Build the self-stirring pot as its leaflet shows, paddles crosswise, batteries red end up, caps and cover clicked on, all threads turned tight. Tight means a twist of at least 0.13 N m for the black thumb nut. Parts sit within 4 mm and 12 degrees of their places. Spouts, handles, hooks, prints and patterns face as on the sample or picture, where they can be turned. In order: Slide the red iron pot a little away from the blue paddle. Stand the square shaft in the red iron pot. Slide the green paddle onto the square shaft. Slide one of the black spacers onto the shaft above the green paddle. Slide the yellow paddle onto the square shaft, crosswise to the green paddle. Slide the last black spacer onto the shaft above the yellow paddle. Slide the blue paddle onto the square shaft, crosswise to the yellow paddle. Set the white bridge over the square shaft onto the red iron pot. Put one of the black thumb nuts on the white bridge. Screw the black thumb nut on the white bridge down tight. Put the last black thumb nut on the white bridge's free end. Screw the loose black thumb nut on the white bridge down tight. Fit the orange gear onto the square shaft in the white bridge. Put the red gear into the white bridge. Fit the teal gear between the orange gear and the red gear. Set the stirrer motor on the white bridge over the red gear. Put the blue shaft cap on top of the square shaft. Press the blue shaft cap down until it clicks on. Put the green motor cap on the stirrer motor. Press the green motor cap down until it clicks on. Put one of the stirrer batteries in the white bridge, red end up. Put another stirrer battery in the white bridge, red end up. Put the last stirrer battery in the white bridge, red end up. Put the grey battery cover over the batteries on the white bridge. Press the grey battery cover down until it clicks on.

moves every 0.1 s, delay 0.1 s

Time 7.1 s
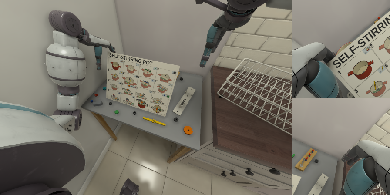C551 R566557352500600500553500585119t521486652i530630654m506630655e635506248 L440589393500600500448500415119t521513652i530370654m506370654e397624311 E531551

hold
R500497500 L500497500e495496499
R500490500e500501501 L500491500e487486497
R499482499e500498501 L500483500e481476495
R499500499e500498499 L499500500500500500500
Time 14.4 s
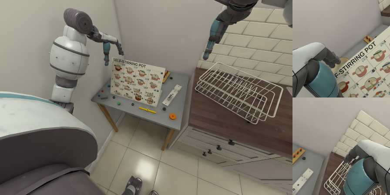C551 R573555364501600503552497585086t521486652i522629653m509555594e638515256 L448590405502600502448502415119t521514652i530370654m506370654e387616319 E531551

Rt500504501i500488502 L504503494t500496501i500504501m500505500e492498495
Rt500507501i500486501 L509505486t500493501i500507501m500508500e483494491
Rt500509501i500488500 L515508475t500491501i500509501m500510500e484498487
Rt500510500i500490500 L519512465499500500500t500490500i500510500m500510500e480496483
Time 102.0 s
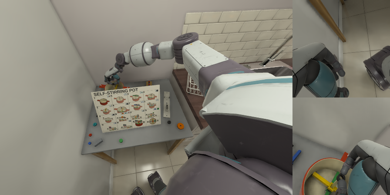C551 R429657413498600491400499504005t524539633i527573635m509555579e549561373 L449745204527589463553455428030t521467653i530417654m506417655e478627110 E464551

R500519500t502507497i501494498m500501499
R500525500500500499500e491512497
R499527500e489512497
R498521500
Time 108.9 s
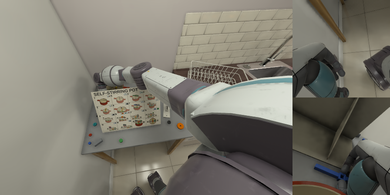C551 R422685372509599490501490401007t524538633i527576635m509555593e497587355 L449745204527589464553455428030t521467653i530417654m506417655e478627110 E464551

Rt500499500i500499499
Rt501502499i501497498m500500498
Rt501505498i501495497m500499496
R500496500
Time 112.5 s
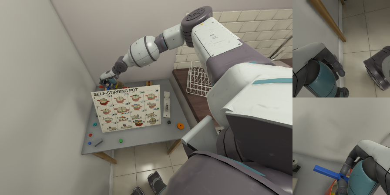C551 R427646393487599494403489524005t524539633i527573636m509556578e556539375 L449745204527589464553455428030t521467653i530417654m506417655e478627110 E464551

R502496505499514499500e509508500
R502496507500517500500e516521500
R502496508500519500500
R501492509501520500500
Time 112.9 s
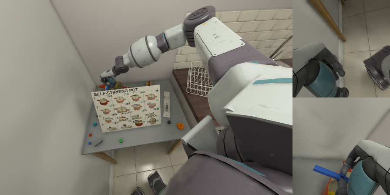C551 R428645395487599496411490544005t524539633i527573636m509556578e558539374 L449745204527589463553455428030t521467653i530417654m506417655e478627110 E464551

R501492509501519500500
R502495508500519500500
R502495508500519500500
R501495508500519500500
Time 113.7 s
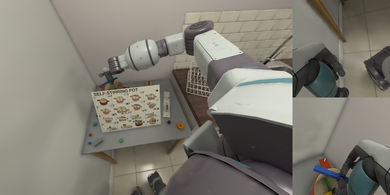C551 R429639403486599504448489584005t524539633i527573636m509556578e560550374 L449745205527589464553455428030t521467653i530417654m506417655e478627111 E464551

R502498509500519499500
R501498510500519499500
R502499511500519499500e482501501
R502501512500519499500e481501501
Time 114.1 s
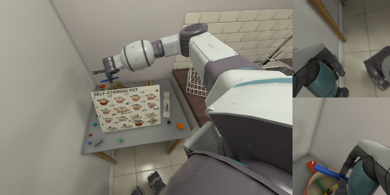C551 R430638408488599507473490596005t524539633i527573636m509556578e555552374 L449745204527589463553455428030t521467653i530417654m506417655e478627111 E464551

R501504511501519499500e479504501
R501509510501519499500e478508500
R500513507500519499500e476510499
R500516505500519500500e475511498
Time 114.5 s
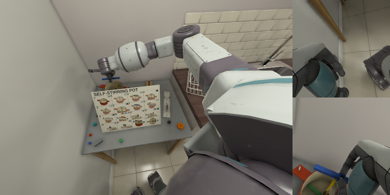C551 R431640412490599510500489599005t524539633i527573636m509556578e548553375 L449745204527589463553455428030t521467653i530417654m506417655e478627110 E464551

R500522501500517499500
R500526499500514499500
R500526500500509499500
R500524500
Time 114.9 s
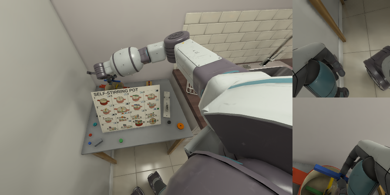C551 R431649413493599512522490597005t524539633i527573636m509556578e539559374 L449745204527589463553455428030t521467653i530417654m506417655e478627110 E464551

R500516500
hold
hold
R500500500
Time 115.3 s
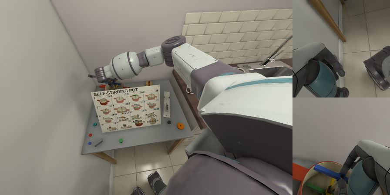C551 R431654413494599512523490597005t524539633i527573636m509556578e536564372 L449745204527589464553455428030t521467653i530417654m506417655e478627110 E464551

hold
hold
Re498495500
Re494486501
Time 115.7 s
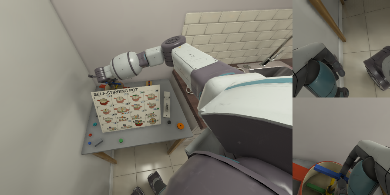C551 R431655413494599512523490597005t524539633i527573636m509556578e536564373 L449745204527589464553455428030t521467653i530417654m506417655e478627110 E464551

Re490477502
R500500499e488474502
Re487473502
Re486472501
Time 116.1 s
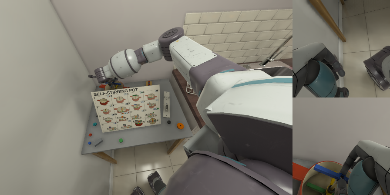C551 R431655413493599512523489597005t524539633i527573636m509556578e533556373 L449745204527589464553455428030t521467653i530417654m506417655e478627111 E464551

R500500500e485473500
Re488480499
hold
hold
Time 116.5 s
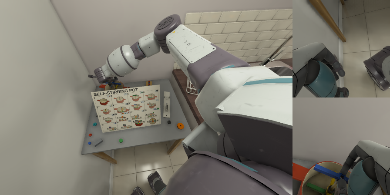C551 R431655413493599512523489597005t524539633i527573636m509556578e527546373 L449745204527589464553455428030t521467653i530417654m506417655e478627110 E464551

hold
hold
R500503500501502500500
R500508499502503500500
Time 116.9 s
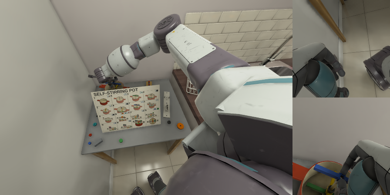C551 R431655413494599512523490597005t524539633i527573636m509556578e527545373 L449745204527589464553455428030t521467653i530417654m506417655e478627110 E464551

R499511499
R500511500501500499500
R500513500e494506498
R500518500e494508498
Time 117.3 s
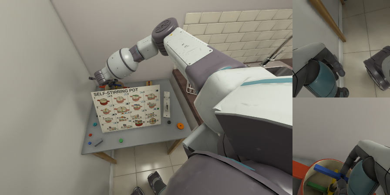C551 R431659413495599514525488596005t524539633i527573636m509556578e525548373 L449745204527589464553455428030t521467653i530417654m506417655e478627110 E464551

R499520500500499500500e495511498
R500522500500498500500e497512499
R500517501e498509499
R500511500
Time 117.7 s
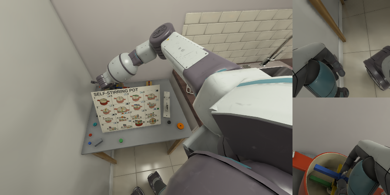C551 R431667413495599514524488596005t524539633i527573636m509556578e523552372 L449745204527589463553455428030t521467653i530417654m506417655e478627110 E464551

R500504500
hold
R500501500
hold
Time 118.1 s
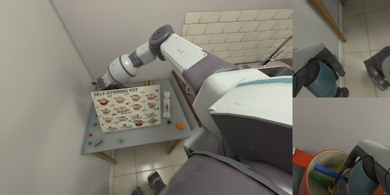C551 R431669413494599514523487596005t524539633i527573636m509556578e522554372 L449745204527589464553455428030t521467653i530417654m506417655e478627110 E464551

R500501500500499500500
hold
Rt501503499i501496499
R500500500t499500500i500499500
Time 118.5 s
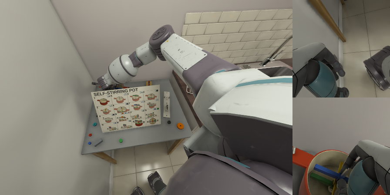C551 R431669413494599514523487597005t524539633i527573636m509556578e522554372 L449745204527589464553455428030t521467653i530417654m506417655e478627110 E464551

Rt500499500i500501500
hold
Rt500499500i500501500
Rt500499500i500501500
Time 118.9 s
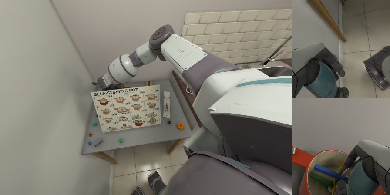C551 R431669413494599514523487597007t524538633i527575636m509556578e523554372 L449745204527589464553455428030t521467653i530417654m506417655e478627110 E464551

Rt500495500i499505499m500500501
Rt500494500i499508499m500499506
R500493500t500497500i499505499m500499507
R500484500t500501500m500500507
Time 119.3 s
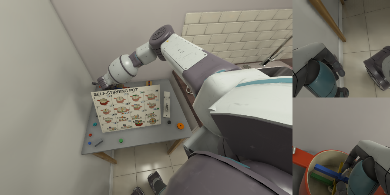C551 R431669413494599514523487597015t524533633i526581635m509555582e523554372 L449745204527589464553455428030t521467653i530417654m506417655e478627110 E464551

R500472501t500503500i500499500m500500507e506482502
R500464500t500502500m500500506e508476503
R500464500m500499505e508477503
R500473499e507484502
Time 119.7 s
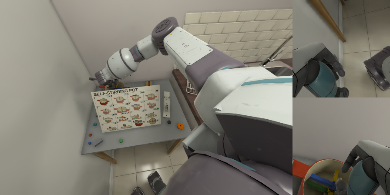C551 R431657413494599515523487597013t524535633i526581635m509555591e525548373 L449745204527589464553455428030t521467653i530417654m506417655e478627110 E464551

R500484500e504491501
R499492501
hold
hold
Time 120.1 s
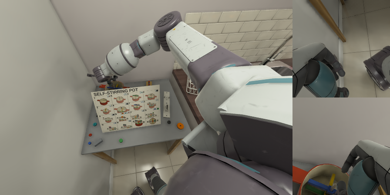C551 R431651413494599514523488597012t524535633i526581635m509554592e527543373 L449745204527589463553455428030t521467653i530417654m506417655e478627110 E464551

hold
hold
R501500500 B501501499
B504506495
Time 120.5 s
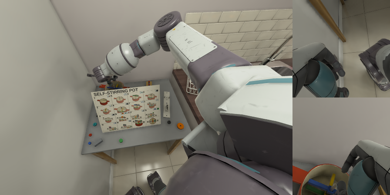C551 R431651413494599514523487597012t524535633i526581635m509554592e527543373 L449745204527589464553455428030t521467653i530417654m506417655e478627110 E464551

B510514489
B516521484
B518524482
B515520485
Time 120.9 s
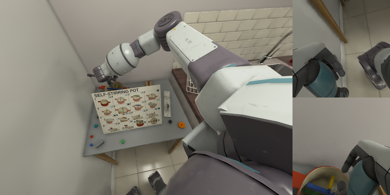C551 R431651413494599514523487597012t524535633i526581635m509554592e527543374 L449745204526589464553455428030t521467653i530417654m506417655e479627110 E464551

B508511491
hold
hold
hold
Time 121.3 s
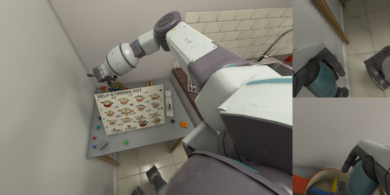C551 R431651413494599514523487597012t524535633i526581635m509554592e527543373 L450745204527589463552455428030t521467653i530417654m506417655e478627110 E464551

hold
hold
hold
hold
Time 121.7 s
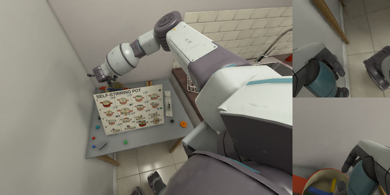C551 R431651413494599514523487597012t524535633i526581635m509554592e528543373 L450745204527589464553455428030t521467653i530417654m506417655e478627110 E464551

hold
hold
hold
hold
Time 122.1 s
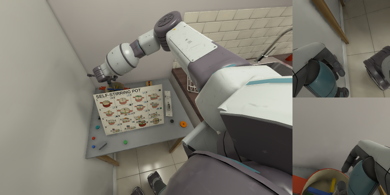C551 R431651413494599514523487597012t524535633i526581635m509554592e527543373 L449745204527589464553455428030t521467653i530417654m506417655e477627110 E464551

Re507513501
Re513524501
R501501500e515529501
Re514528500
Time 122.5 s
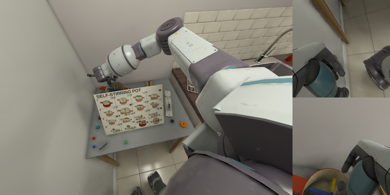C551 R431651413495599514523488597012t524535633i526581635m509554593e530548374 L449745204527589464553455428030t521467653i530417654m506417655e478627111 E464551

Re513528499
Re512527498
R500500500
Re504509499
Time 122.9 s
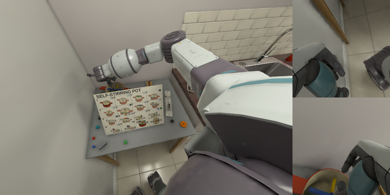C551 R431651413494599514523488597012t524535633i526581635m509554592e535559373 L449745204527589464553455428030t521467653i530417654m506417655e478627110 E464551

hold
hold
hold
hold
R506495499t500498500i500502500
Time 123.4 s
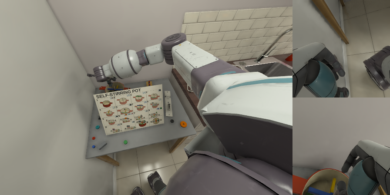C551 R431651413494599514523488597012t524535633i526581635m509554593e536561373 L449745204527589464553455428030t521467653i530417654m506417655e478627110 E464551

R514490498
R529488496
R542491494
R552493493500497500500e553489501
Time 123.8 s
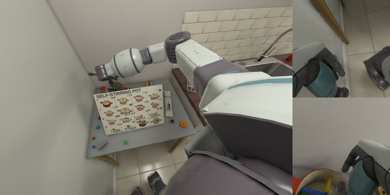C551 R437648412494599514523487597014t524534633i526583635m509554593e543559374 L449745204527589464553455428030t521467653i530417654m506417655e478627110 E464551

R555493492499493499500e560486499
R556493492499488499500e566485494
R556495491498485498500e570487489
R553493493498483498500e570487485
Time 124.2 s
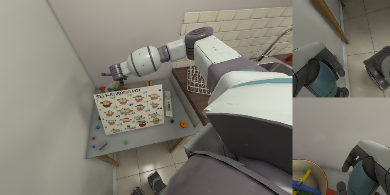C551 R459645408494599514513487598015t524534633i526583635m509554593e566555373 L449745204527589464553455428030t521467653i530417654m506417655e478627110 E464551

R550496493498482498500e566488482
R546497493499481498500
R543494495499481498500
R541495495499481498500
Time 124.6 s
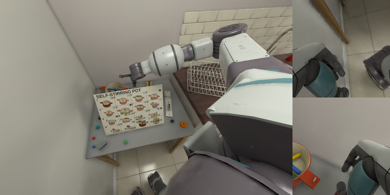C551 R479643405494599511488489599015t524534633i526583635m509554593e594550365 L449745204527589464553455428030t521467653i530417654m506417655e478627110 E464551

R541496495499482498500
R540496494499482499500
R538495493499481499500
R537496491500481498500
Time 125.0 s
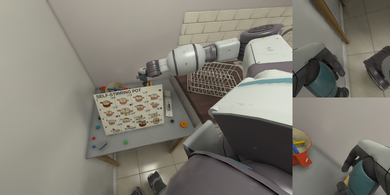C551 R496641402495600508462490592015t524534633i526583635m509554593e616547353 L449745204527589464553455428030t521467653i530417654m506417655e478627110 E464551

R536496489500482498500
R535496487500482498500
R535496486500482498500
R535496484500481498500
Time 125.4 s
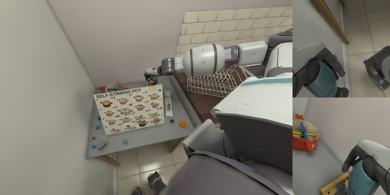C551 R511639397496600508438492578015t524534633i526583635m509554593e633546339 L449745204527589464553455428030t521467653i530417654m506417655e478627110 E464551

R535496482500481498500
R534496479500482499500
R534497477500482499500e527502462
R535497476500482498500e525503461
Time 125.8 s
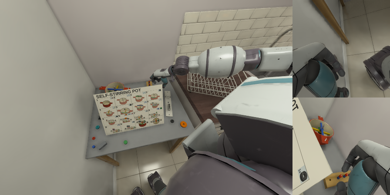C551 R526638390497600508420493559015t524534633i526583635m509554593e645546324 L449745204527589464553455428030t521467653i530417654m506417655e478627110 E464551

R537498475500481498500
R538508473500481498500
R536519474501482498500
R527536480500483498500e505500490
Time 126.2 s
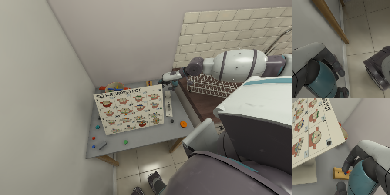C551 R541638379497600509407494535015t524534633i526583635m509554593e655546308 L449745204527589464553455428030t521467653i530417654m506417655e478627110 E464551

R517548488500486498500e496503508
R508552496500491499500e490504520
R503548499e488504523
R500536500e489502521
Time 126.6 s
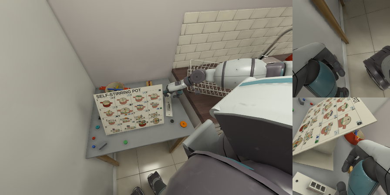C551 R549655373497599510401495517015t524534633i526583635m509554593e655546308 L449745204527589463553455428030t521467653i530417654m506417655e478627110 E464551

R500523500e491500516
R500511499e494498510
hold
hold
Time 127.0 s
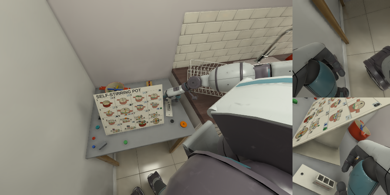C551 R549666373497600509401496516015t524534633i526583635m509554593e651547315 L449745204527589463553455428030t521467653i530417654m506417655e478627110 E464551

hold
R500509500
R501518499
R501524499500500499500
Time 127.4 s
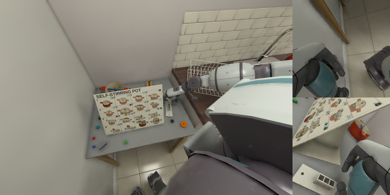C551 R549667373497600509401496516015t524534633i526583635m509554593e651546316 L449745204527589464553455428030t521467653i530417654m506417655e478627110 E464551

R501524500
R500519500
R500513501
R500506500
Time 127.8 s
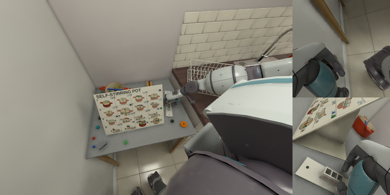C551 R549677373498600509401497516015t524534633i526583635m509554593e647547321 L449745204527589463553455428030t521467653i530417654m506417655e478627110 E464551

hold
hold
hold
Rt500502500i500498500
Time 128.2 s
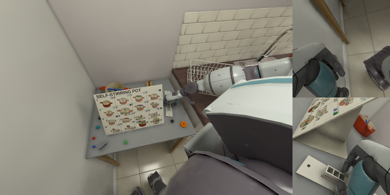C551 R549678373498600509401496516015t524534633i526583635m509554593e646548323 L449745204527589464553455428030t521467653i530417654m506417655e478627110 E464551

Rt500505500i500495500
hold
Ri501495500
Rt500497500i501495500
Ri501495500
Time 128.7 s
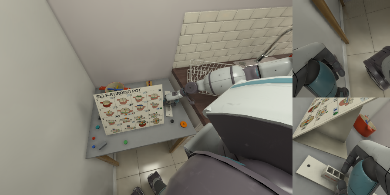C551 R549678373498600509401496516008t524538633i526578635m509554593e646548323 L449745204527589464553455428030t521467653i530417654m506417655e478627110 E464551

Rt500501499i500498499
Rt501511496i501492495m500500497
Rt502518493i503486492m500499496
Rt502518492i503484491m500500496
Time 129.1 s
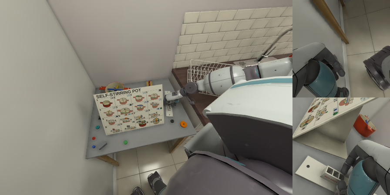C551 R549678373498600509401497516006t524538633i527574634m509554592e646548323 L449745204527589464553455428030t521467653i530417654m506417655e478627110 E464551

R500499500t502519491i503481490m500500496
R500493500t502519491m500500496e502497499
R500485500m500500496
R500476500t501519491m500500496
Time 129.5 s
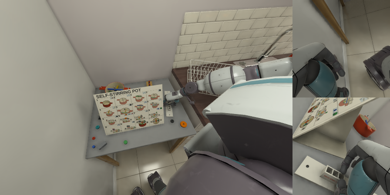C551 R549678373498600509401496516004t525539633i531573635m509554586e646547323 L449745204527589463553455428030t521467653i530417654m506417655e478627110 E464551

R501470499
R498458501500499500500m500500496
R496451504500500500500
R486454514500502500500
